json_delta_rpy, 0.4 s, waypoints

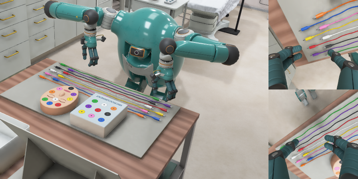R 411 -142 104, 1 -3 -100, 52 86 -1, 69, tips 0 -49 145, 12 37 139, -12 37 139. L 469 295 98, 3 6 -100, -41 -91 -7, 70, tips 0 50 146, 12 -38 140, -12 -38 140. Base. Camera 1681 721 912, -77 -36 -53, -47 88 9

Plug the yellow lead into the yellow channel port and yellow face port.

{"right": {"position": {"x": 24.2, "y": -21.3, "z": -5.9}, "rotation": {"roll": -0.7, "pitch": -1.8, "yaw": -18.0}, "grip": 0.28, "thumb": {"thumb_x": 0.0, "thumb_y": 19.4, "thumb_z": -15.5}, "index": {"index_x": 0.0, "index_y": -17.2, "index_z": -8.3}, "middle": {"middle_x": 0.0, "middle_y": -17.2, "middle_z": -8.3}}, "left": {"position": {"x": 10.5, "y": 0.4, "z": -7.0}, "rotation": {"roll": 1.9, "pitch": -0.1, "yaw": -12.8}, "grip": 0.31, "thumb": {"thumb_x": 0.0, "thumb_y": -17.3, "thumb_z": -15.7}, "index": {"index_x": 0.0, "index_y": 16.4, "index_z": -8.7}, "middle": {"middle_x": 0.0, "middle_y": 16.4, "middle_z": -8.7}}}
